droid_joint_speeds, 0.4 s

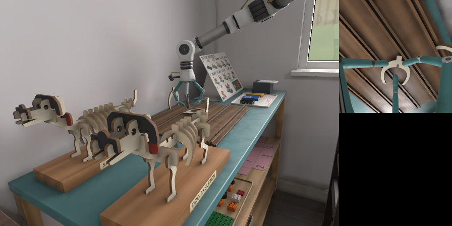R joints 61 78 -87 67 -84 65 -97, 439 -602 25, -2 3 -100, -9 -100 -3, 40, tips 0 -26 168, 22 13 168, -23 13 167. Torso joints 458. Base. Camera 471 459 342, 6 -95 -29, -100 -4 -5

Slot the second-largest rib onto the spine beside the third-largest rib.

[-0.03, -0.02, 0.01, -0.02, 0.03, 0.02, -0.38, 0.77, 0.000, 0.000, 0.000, 0.000, 0.000, 0.000, 0.000, 0.000, 0.000, 0.000, 0.000, 0.000, 0.000]
